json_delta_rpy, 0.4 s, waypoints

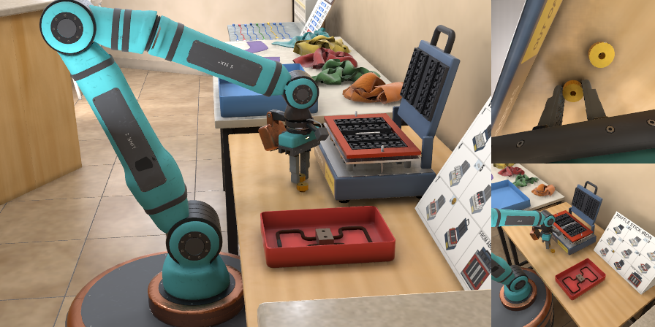R 305 128 16, 0 0 -100, -35 -94 0, 27. Camera 764 -1367 639, -35 87 -35, 93 36 -3

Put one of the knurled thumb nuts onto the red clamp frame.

{"arm": {"position": {"x": 2.0, "y": 3.7, "z": 32.3}, "rotation": {"roll": 0.0, "pitch": 0.0, "yaw": 3.1}, "grip": 0.00}}
